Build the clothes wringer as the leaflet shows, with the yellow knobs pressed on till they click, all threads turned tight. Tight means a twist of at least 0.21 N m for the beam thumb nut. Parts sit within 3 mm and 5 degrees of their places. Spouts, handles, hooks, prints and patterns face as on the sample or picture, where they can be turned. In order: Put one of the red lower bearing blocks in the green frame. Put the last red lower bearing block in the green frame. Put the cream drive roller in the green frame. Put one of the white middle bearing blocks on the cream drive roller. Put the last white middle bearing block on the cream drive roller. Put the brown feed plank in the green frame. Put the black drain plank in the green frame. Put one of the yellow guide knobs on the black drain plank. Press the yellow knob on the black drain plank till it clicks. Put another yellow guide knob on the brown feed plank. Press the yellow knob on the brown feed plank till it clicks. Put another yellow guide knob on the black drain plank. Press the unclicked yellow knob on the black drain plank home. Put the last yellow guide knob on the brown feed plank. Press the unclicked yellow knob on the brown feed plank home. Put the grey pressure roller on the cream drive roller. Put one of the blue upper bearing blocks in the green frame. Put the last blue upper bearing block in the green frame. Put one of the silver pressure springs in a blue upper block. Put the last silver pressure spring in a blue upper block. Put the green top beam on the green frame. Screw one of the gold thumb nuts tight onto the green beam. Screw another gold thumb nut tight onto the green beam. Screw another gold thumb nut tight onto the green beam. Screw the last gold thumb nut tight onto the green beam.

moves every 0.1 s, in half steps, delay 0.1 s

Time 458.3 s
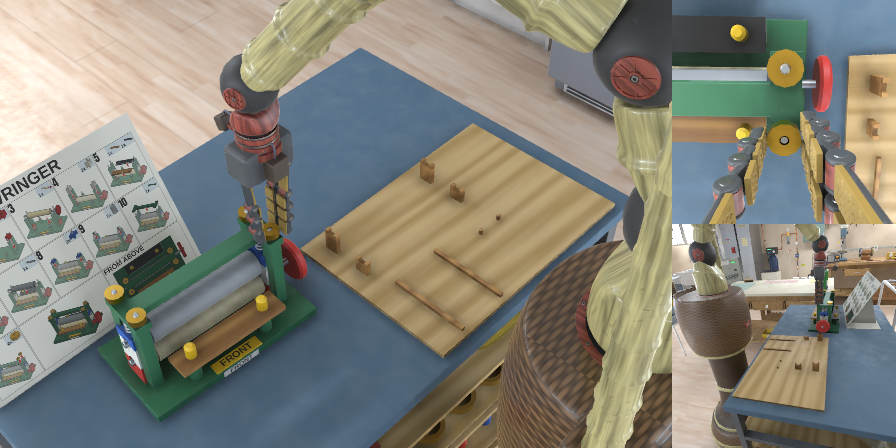C547 R460767506500600501576500565028e525624468

R503496500500598500500
R503496500500616500500
R503496500500620500500
R504496499500620500500
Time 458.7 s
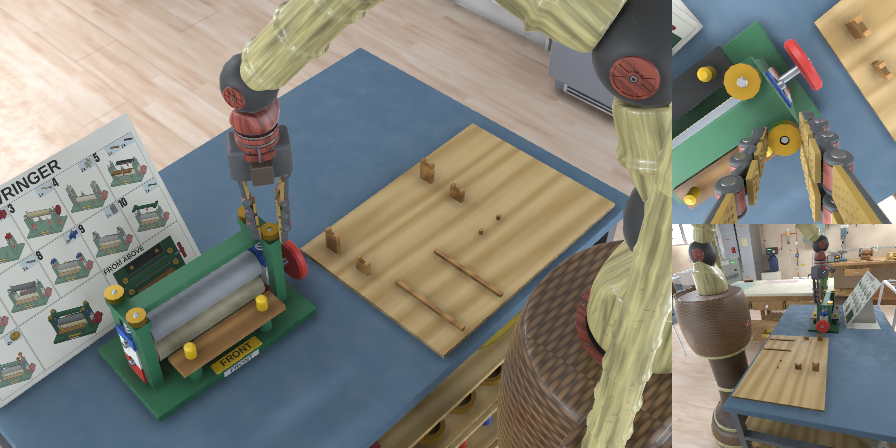C547 R460767506500600500600500503027e525624468

R504496499500620500500
R504496499500620500500
R504496499500620500500
R504496499500620500500
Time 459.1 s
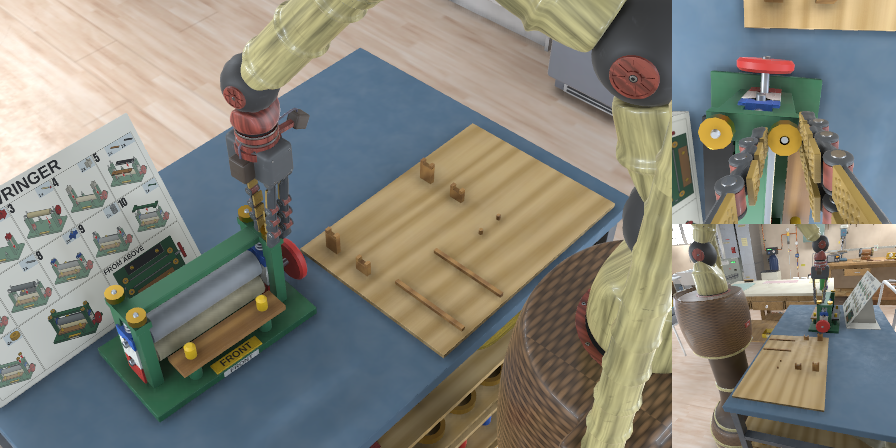C547 R460767506500600500557500418027e525623469

R504496499502620499500
R503496497502618499500
R503496497500618500500
R502496499501620502500
